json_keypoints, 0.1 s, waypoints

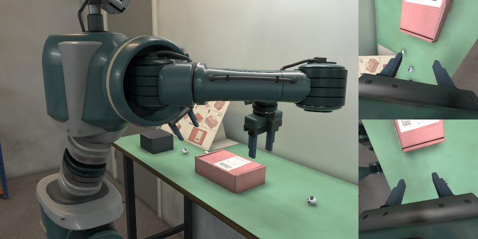R 453 -164 169, 11 13 -99, 99 -2 10, 61. L 419 154 162, 50 0 -87, -87 0 -50, 70. Base. Camera -277 -779 504, 56 79 -25, 82 -58 -1
{"right": {"points": [440.6, -180.1, 287.1, 412.9, -163.4, 164.6, 493.8, -165.4, 173.0]}, "left": {"points": [358.7, 154.1, 265.4, 379.8, 154.3, 138.9, 457.9, 154.0, 184.2]}, "base": [0.0, 0.0, 0.000]}

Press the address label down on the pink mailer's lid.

{"right": {"points": [454.8, -161.8, 278.9, 441.3, -144.8, 158.1, 493.2, -146.1, 163.3]}, "left": {"points": [358.4, 155.2, 265.6, 379.4, 155.2, 139.1, 457.6, 154.9, 184.3]}, "base": [-0.5, 0.1, 0.000]}
